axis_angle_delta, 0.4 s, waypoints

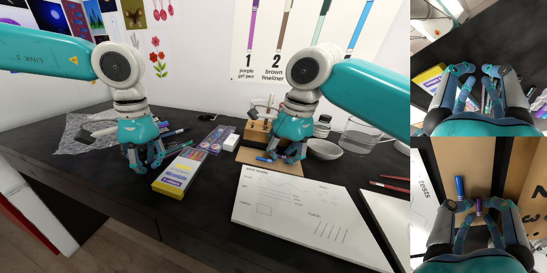R 503 -148 19, 14 -3 -99, 50 -86 10, 29, tips 0 -21 123, 22 0 123, 0 22 123, -21 0 123. L 421 185 19, -1 0 -100, -6 100 0, 20, tips 0 17 123, 17 0 123, 0 -17 123, -17 0 123. Camera 166 11 253, 86 11 -50, 12 -99 0

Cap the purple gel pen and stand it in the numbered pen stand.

right position: 0.0 -0.1 -0.5; rotation: -0.78 0.58 -0.23 0.5; gripper: 3.4; thumb: 0.0 -0.5 0.1; index: 0.0 0.0 0.0; middle: 0.0 0.0 0.0; ring: -0.3 0.0 0.1
left position: 0.5 0.5 -0.6; rotation: -0.02 0.97 -0.23 0.2; gripper: 2.1; thumb: 0.0 0.0 0.0; index: 0.0 0.0 0.0; middle: 0.0 0.0 0.0; ring: 0.0 0.0 0.0
